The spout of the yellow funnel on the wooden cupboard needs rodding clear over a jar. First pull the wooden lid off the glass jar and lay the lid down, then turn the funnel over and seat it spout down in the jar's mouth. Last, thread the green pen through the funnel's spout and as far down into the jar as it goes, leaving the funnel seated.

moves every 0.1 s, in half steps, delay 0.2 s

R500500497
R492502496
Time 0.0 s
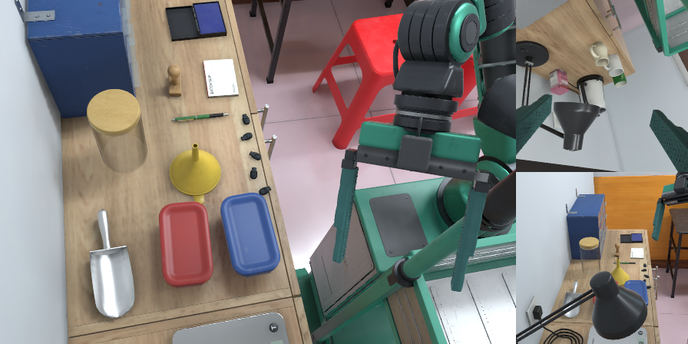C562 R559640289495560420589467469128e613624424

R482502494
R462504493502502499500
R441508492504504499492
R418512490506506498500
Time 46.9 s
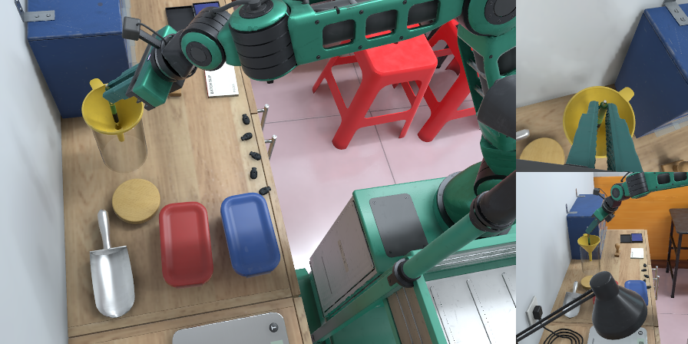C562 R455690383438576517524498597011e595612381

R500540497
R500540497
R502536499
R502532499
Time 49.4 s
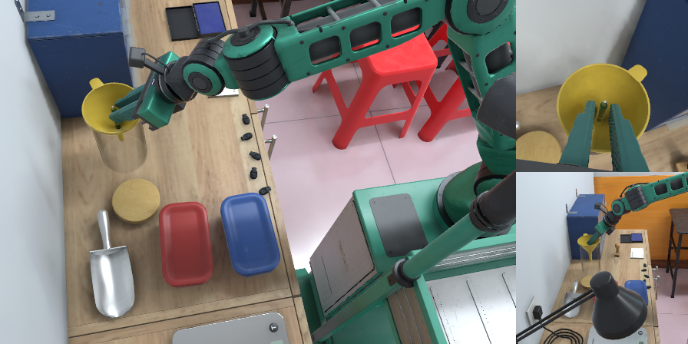C562 R456704383438577517524498597019e592615383

R529432488
R533432490
R535436489
R529446491
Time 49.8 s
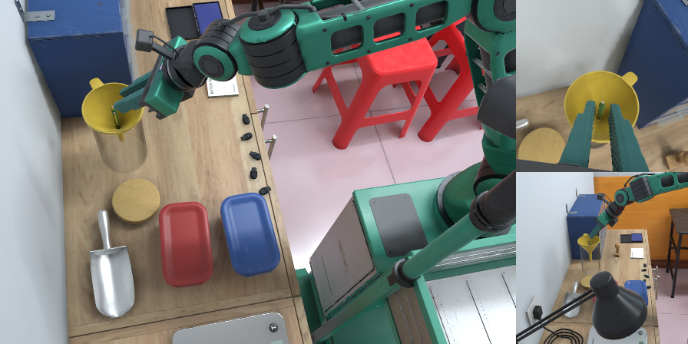C562 R460692382438577517524498597019e599610381

R521462490500500500500
R512478495
R505490496
hold
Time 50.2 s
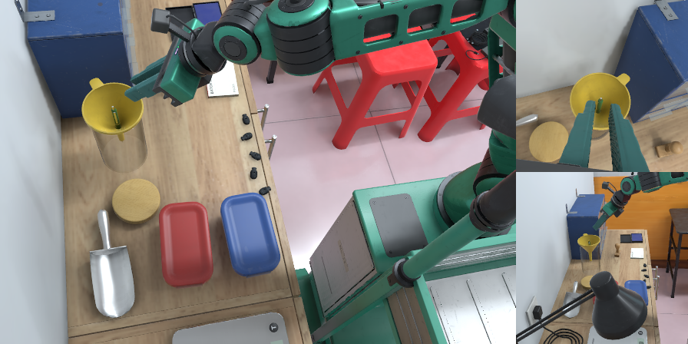C562 R467681380438577517524498597019e607605378

hold
hold
hold
hold
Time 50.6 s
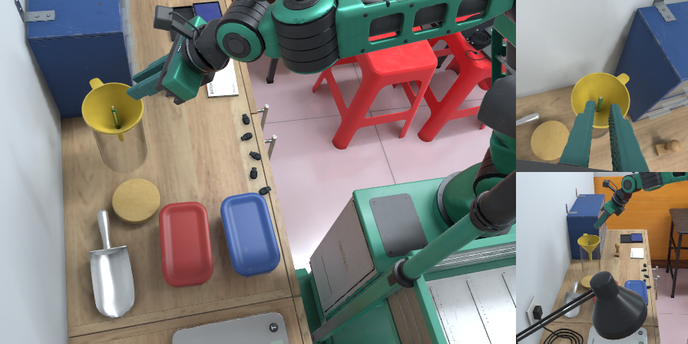C562 R467680380438577517524498597019e608604377

hold
hold
hold
hold
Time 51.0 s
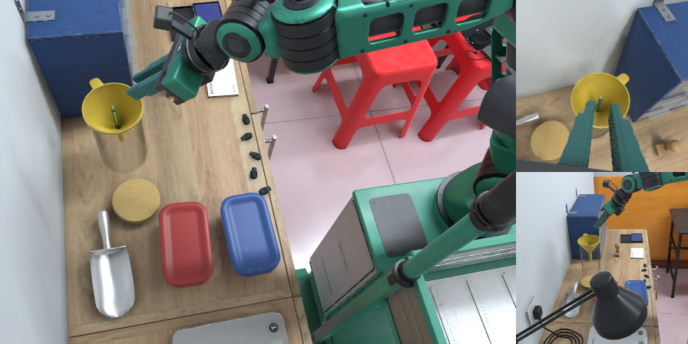C562 R467680380438577517524498597019e608604377

hold
hold
hold
hold
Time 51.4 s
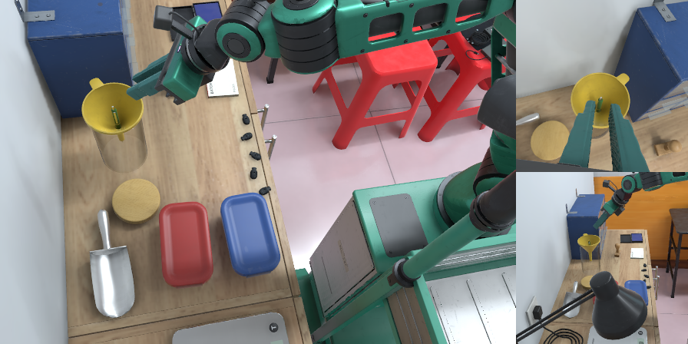C562 R467680380438577517524498597019e608604377

done
